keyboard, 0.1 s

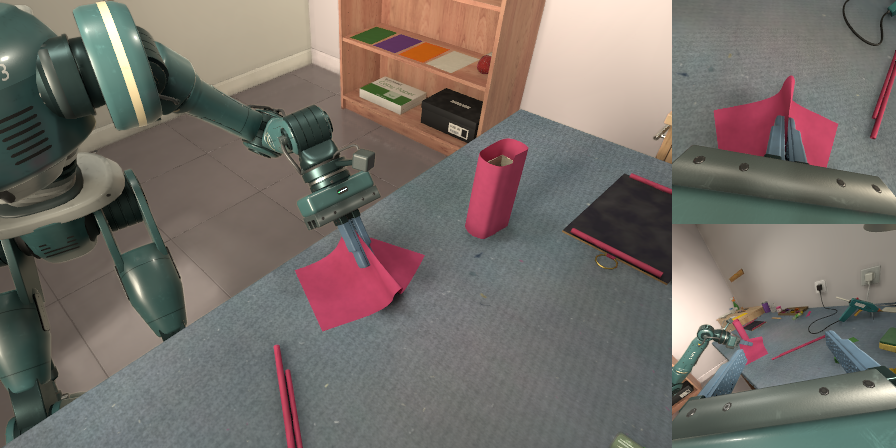R -387 344 260, 100 7 1, 0 10 -99, 110. L 28 514 509, 40 74 -55, -81 0 -58, 2. Camera 567, -2 66 75, 100 3 0

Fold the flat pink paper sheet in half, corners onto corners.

L> r5 z2
